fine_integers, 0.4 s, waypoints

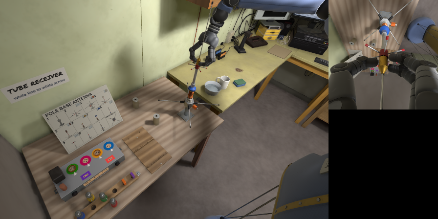R 734 -458 1276, 7 40 -91, -99 15 -1, 23, tips 0 -24 159, 15 22 160, -15 23 160. Base. Camera 421 382 1837, 35 -57 -74, -82 -57 6
73441,-45822,127555,-18245,21212,3795,2342,0,-2366,15851,1517,2199,16021,-1517,2254,16023,0,0,0

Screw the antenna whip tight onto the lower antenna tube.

73482,-45758,127513,-18227,21224,3786,1688,0,-2166,15851,1517,1699,16022,-1517,1753,16023,-4,17,0
